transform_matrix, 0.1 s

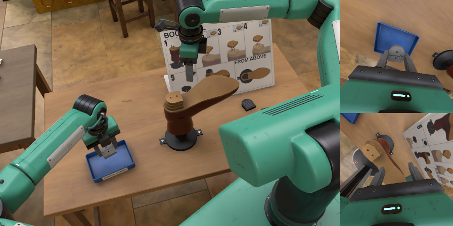R 559 -209 286, 0 0 -100, 68 -74 0, 69. L 602 120 102, 0 0 -100, -10 -100 0, 45. Camera 2 235 989, 52 -32 -79, -60 -79 -7
right matrix: 0.736 0.677 -0.003 0.559 0.677 -0.736 -0.001 -0.209 -0.003 -0.001 -1.000 0.286; gripper: 0.069
left matrix: 0.995 -0.097 0.000 0.602 -0.097 -0.995 0.000 0.120 0.000 0.000 -1.000 0.102; gripper: 0.045

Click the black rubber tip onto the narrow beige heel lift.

right matrix: 0.882 0.471 -0.003 0.570 0.471 -0.882 -0.006 -0.263 -0.005 0.005 -1.000 0.286
left matrix: 0.995 -0.097 0.000 0.602 -0.097 -0.995 -0.001 0.120 0.000 0.001 -1.000 0.103; gripper: 0.035
